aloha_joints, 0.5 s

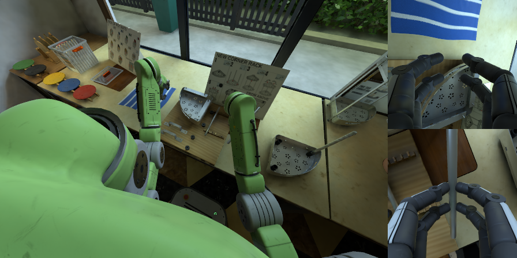R joints -35 -18 85 56 103 140 -99, 497 -20 141, 37 -19 -91, -35 -94 5, 6, tips 19 -10 146, 18 12 146, -18 11 147, -18 -10 146. L joints 29 -24 89 61 142 116 -59, 521 438 177, 47 25 -85, 86 7 50, 27, tips 18 21 147, 18 -21 147, -18 -21 147, -18 21 147. Torso joints 604. Base. Camera 94 32 676, 47 24 -85, 45 -89 0
[0.504, -0.414, 1.555, 1.067, 2.478, 2.020, -1.032, 0.21, 0.018, 0.021, 0.147, 0.018, -0.021, 0.147, -0.018, -0.021, 0.147, -0.018, 0.021, 0.147, -0.606, -0.316, 1.480, 0.976, 1.805, 2.443, -1.736, 0.04, 0.019, -0.010, 0.146, 0.018, 0.012, 0.146, -0.018, 0.011, 0.147, -0.018, -0.010, 0.146, 0.604, 0.000, 0.000, 0.000]

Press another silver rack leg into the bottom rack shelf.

[0.503, -0.430, 1.595, 1.035, 2.485, 2.007, -1.025, 0.21, 0.018, 0.021, 0.147, 0.018, -0.021, 0.147, -0.018, -0.021, 0.147, -0.018, 0.021, 0.147, -0.731, -0.463, 1.495, 1.089, 1.346, 2.511, -1.673, 0.00, 0.019, 0.019, 0.128, 0.018, -0.028, 0.119, -0.018, -0.030, 0.116, -0.018, 0.029, 0.119, 0.601, 0.000, 0.000, 0.000]
